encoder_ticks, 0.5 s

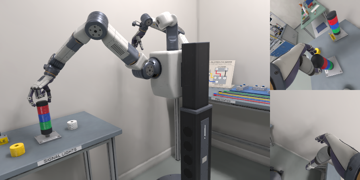R joints 131 27 -79 105 -83 101 -101, 430 -41 1260, 0 0 -100, 100 0 0, 96, tips 15 -12 123, 21 106 124, 4 106 125, -13 107 122, -28 104 102. L joints 3 133 -39 99 92 -58 101, 331 703 1024, 0 0 -100, 14 -99 0, 63, tips 15 -8 125, 24 -86 126, 6 -86 126, -10 -40 66, -21 -39 59. Torso joints 647. Base. Camera -720 919 1261, 77 -61 -21, -63 -77 -6
3543,2350,1145,3241,1105,3199,903,96,15,-12,123,21,106,124,4,106,125,-13,107,122,-28,104,102,2080,3565,1605,3172,3092,1391,3193,63,15,-8,125,24,-86,126,6,-86,126,-10,-40,66,-21,-39,59,647,0,0,2048

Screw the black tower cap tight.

3542,2351,1145,3243,1105,3198,904,96,15,-12,123,21,106,124,4,106,125,-13,107,122,-28,104,102,1763,3523,1809,2840,3416,999,3605,63,15,-8,125,23,-87,126,6,-86,126,-10,-40,65,-21,-39,59,648,0,0,2048
